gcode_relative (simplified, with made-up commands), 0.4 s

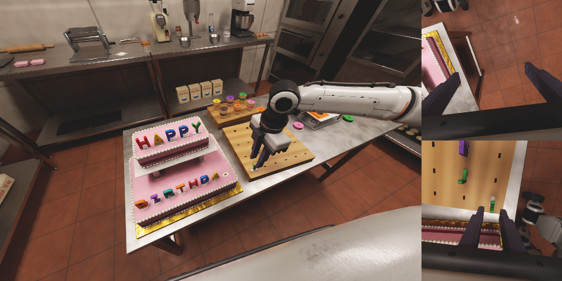R 392 -260 109, 0 1 -100, -100 -7 0, 30. L 392 411 320, 0 1 -100, 0 100 1, 128. Base. Head -15 48. Camera 146 -21 548, 65 -17 -74, -26 -97 0

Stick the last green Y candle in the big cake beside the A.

T1 G91 G1 X1.0 Y-5.8 Z-4.4
